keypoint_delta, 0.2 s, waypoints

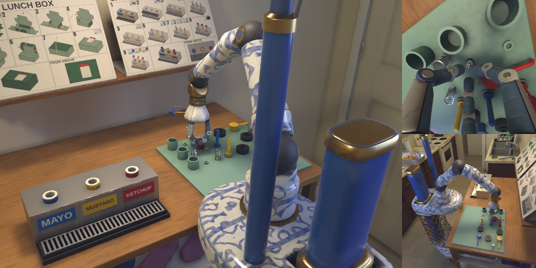R -8 730 1292, -3 99 -10, 44 10 89, 15, tips 0 -17 145, 13 7 144, -13 7 145. Base. Camera 790, 1 47 88, 100 -2 0

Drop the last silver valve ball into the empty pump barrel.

R502516498492500495500501508t500498502i504502502m497502502 B500500500
